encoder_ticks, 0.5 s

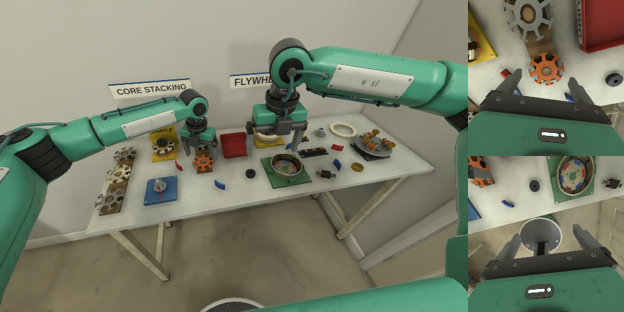R joints 106 43 -87 118 -74 97 -104, 476 -160 1014, 0 0 -100, 0 -100 0, 110. L joints 87 19 -88 83 87 -91 41, 641 41 862, 0 1 -100, -38 -92 0, 99. Torso joints 533. Base. Camera 138 -13 1328, 71 -10 -69, -14 -99 0
3251,2540,1057,3391,1212,3147,865,110,3035,2268,1045,2991,3033,1017,2514,99,533,0,0,2048

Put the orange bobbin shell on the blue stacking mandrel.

3251,2541,1057,3391,1212,3147,865,110,3031,2262,1043,2985,3028,1022,2509,99,533,0,0,2048
